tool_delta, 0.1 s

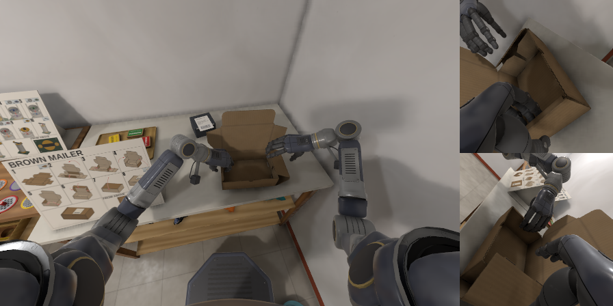R 209 501 392, -30 93 22, -95 -30 -2, 96, tips 15 -10 124, 21 100 126, 4 105 125, -13 105 122, -28 103 103. L -37 561 371, -2 97 24, -99 1 -12, 27, tips 15 -25 124, 21 -66 126, 4 -68 125, -13 -66 121, -27 -70 109. Base. Camera 621, 0 77 64, 100 0 0

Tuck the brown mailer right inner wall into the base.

R504498515501501500500t500500500i500504498m500500500r500500500l500500500 L507500528500500500492t500496500i500506500m500505500r500504500l500505500 B500500500
